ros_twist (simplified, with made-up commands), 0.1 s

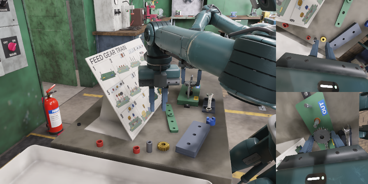R 314 -136 928, 0 0 -100, -99 16 0, 58. L 379 260 988, 0 0 -100, -94 -35 0, 22. Base. Camera 260 812 1274, 29 -88 -39, -95 -30 -2

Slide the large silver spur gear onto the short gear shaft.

right_twist: {linear: {x: 0.000, y: 0.000, z: -0.024}, angular: {x: 0.00, y: 0.00, z: 0.00}}
right_gripper: {position: 0.049}
left_twist: {linear: {x: 0.000, y: 0.000, z: 0.000}, angular: {x: 0.00, y: 0.00, z: 0.00}}
left_gripper: {position: 0.022}
cmd_vel: {linear: {x: 0.000, y: 0.000}, angular: {z: 0.00}}
